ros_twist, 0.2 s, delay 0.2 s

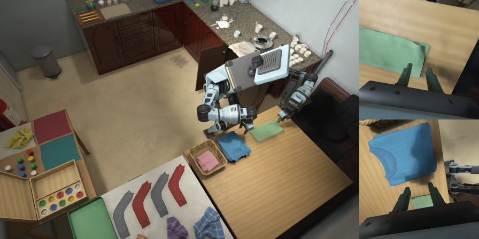R 470 -252 936, 0 -1 -100, -100 1 0, 45. L 490 130 839, -1 -8 -100, 1 100 -8, 36. Base. Camera 1038 -1097 2361, -49 27 -83, 45 89 3

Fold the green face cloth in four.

right_twist: {linear: {x: 0.000, y: 0.000, z: 0.000}, angular: {x: 0.00, y: 0.00, z: 0.00}}
right_gripper: {position: 0.045}
left_twist: {linear: {x: 0.008, y: 0.005, z: -0.044}, angular: {x: -0.04, y: -0.01, z: 0.00}}
left_gripper: {position: 0.036}
cmd_vel: {linear: {x: 0.000, y: 0.000}, angular: {z: 0.00}}
